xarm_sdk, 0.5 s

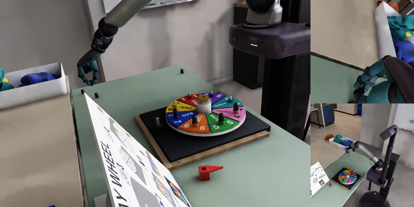R 719 -222 90, 0 0 -100, 94 -33 1, 6, tips 15 36 124, 24 56 126, 6 59 125, -10 41 57, -22 41 52. Base. Camera 758 813 448, -25 -86 -45, -93 34 -12
arm.set_servo_cartesian([719.0, -222.0, 89.6, 179.6, 0.2, 70.7])
arm.set_gripper_position(54)
arm.move_thumb(14.6, 36.4, 124.3)
arm.move_index(23.6, 56.0, 125.7)
arm.move_middle(5.7, 59.0, 124.9)
arm.move_ring(-10.3, 41.1, 57.2)
arm.move_little(-21.6, 41.0, 51.9)
base.move(0.0, 0.0, 0.0)

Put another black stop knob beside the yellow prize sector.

arm.set_servo_cartesian([635.7, -102.3, 107.6, 180.0, -0.1, 82.8])
arm.set_gripper_position(0)
arm.move_thumb(16.0, 49.6, 120.0)
arm.move_index(22.0, 48.9, 123.1)
arm.move_middle(5.6, 53.1, 122.6)
arm.move_ring(-10.2, 42.4, 55.9)
arm.move_little(-21.4, 41.5, 51.4)
base.move(-0.1, -0.1, 0.0)
